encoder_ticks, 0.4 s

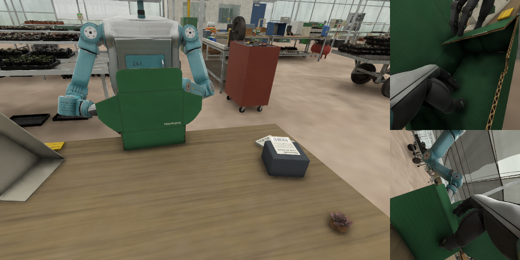R joints 25 22 -11 93 100 -67 -97, 506 -101 911, 45 63 -64, -17 76 63, 70, tips 16 4 125, 21 88 126, 4 91 125. L joints 33 16 -36 105 27 -76 16, 490 47 837, -5 -13 -99, -87 49 -2, 29, tips 16 -27 123, 21 -71 125, 4 -70 124. Torso joints 292. Base. Camera 1249 -22 1287, -84 23 -49, 24 97 3
2333,2301,1919,3102,3183,1289,949,70,16,4,125,21,88,126,4,91,125,2423,2227,1636,3243,2360,1182,2229,29,16,-27,123,21,-71,125,4,-70,124,292,0,0,2048

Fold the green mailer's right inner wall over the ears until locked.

2423,2338,1806,3148,3014,1281,1119,70,15,4,125,21,88,126,4,89,125,2417,2228,1635,3234,2363,1187,2225,35,15,-23,124,21,-71,125,4,-72,125,291,0,0,2048
